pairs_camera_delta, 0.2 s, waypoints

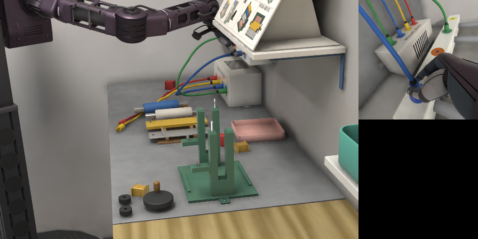R 186 -219 1814, 64 75 15, 0 -19 98, 5, tips 15 27 104, 13 52 106, 6 38 53, -8 36 47, -19 35 43. Base. Camera 1447, -5 -94 -34

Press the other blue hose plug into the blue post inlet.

position x=+6 y=+0 z=-2 rotation rx=-0.1 ry=-1.6 rz=-0.4 grip=-5 thumb thumb_x=+2 thumb_y=+32 thumb_z=-16 index index_x=+7 index_y=-33 index_z=-18 middle middle_x=+0 middle_y=-1 middle_z=+1 ring ring_x=+0 ring_y=+0 ring_z=+1 little little_x=+0 little_y=+0 little_z=+1 | base forward=+0 left=+0 turn_left=+0.0
